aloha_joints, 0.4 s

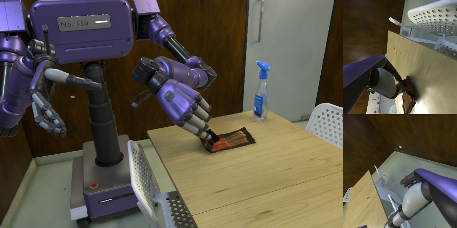R joints 35 15 -35 132 4 -95 125, 757 -70 978, 55 73 -39, 64 -68 -37, 168, tips 26 -19 216, 37 182 218, 7 183 219, -22 184 213, -49 181 180. L joints 54 27 -54 103 -4 -104 19, 849 365 814, 9 70 -71, -99 10 -3, 0, tips 27 -68 216, 28 -96 218, 12 -79 109, -17 -76 98, -39 -73 88. Torso joints 367. Camera 1632 -2 1272, -88 26 -40, 31 95 -6
[0.941, 0.463, -0.937, 1.800, -0.071, -1.821, 0.337, 0.00, 0.027, -0.068, 0.216, 0.028, -0.096, 0.218, 0.012, -0.079, 0.109, -0.017, -0.076, 0.098, -0.039, -0.073, 0.088, 0.617, 0.257, -0.605, 2.302, 0.064, -1.658, 2.176, 1.00, 0.026, -0.019, 0.216, 0.037, 0.182, 0.218, 0.007, 0.183, 0.219, -0.022, 0.184, 0.213, -0.049, 0.181, 0.180, 0.367]

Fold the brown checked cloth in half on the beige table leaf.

[0.935, 0.398, -0.980, 1.750, -0.105, -1.819, 0.355, 0.00, 0.027, -0.077, 0.213, 0.030, -0.087, 0.215, 0.012, -0.079, 0.110, -0.018, -0.076, 0.098, -0.038, -0.073, 0.088, 0.616, 0.258, -0.604, 2.302, 0.066, -1.655, 2.175, 1.00, 0.026, -0.018, 0.216, 0.037, 0.182, 0.218, 0.007, 0.183, 0.219, -0.022, 0.184, 0.213, -0.049, 0.181, 0.180, 0.367]
